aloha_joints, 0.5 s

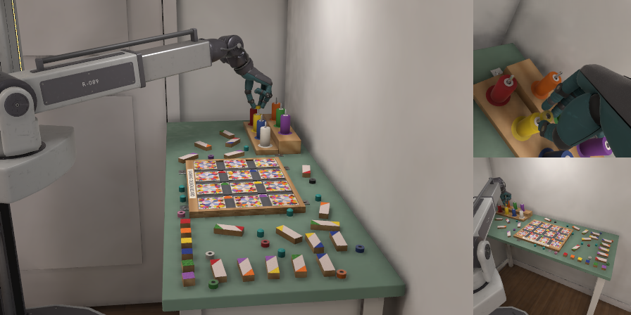R joints -48 95 214 -9 -59 15, 589 596 112, 0 0 -100, 81 59 0, 12, tips 15 33 122, 24 60 122, 6 60 123, -8 29 66, -17 31 59. Torso joints 550. Base. Camera 814 -1173 557, -16 93 -34, 99 17 0
[-0.846, 1.661, 0.214, -0.155, -1.034, 0.256, 0.13, 0.015, 0.033, 0.122, 0.024, 0.060, 0.122, 0.006, 0.060, 0.123, -0.008, 0.029, 0.066, -0.017, 0.031, 0.059, 0.550, 0.000, 0.000, 0.000]

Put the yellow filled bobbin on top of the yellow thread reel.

[-0.846, 1.633, 0.213, -0.158, -1.007, 0.261, 0.00, 0.015, 0.035, 0.121, 0.024, 0.059, 0.122, 0.007, 0.058, 0.122, -0.008, 0.029, 0.070, -0.016, 0.032, 0.064, 0.550, 0.000, 0.000, 0.000]
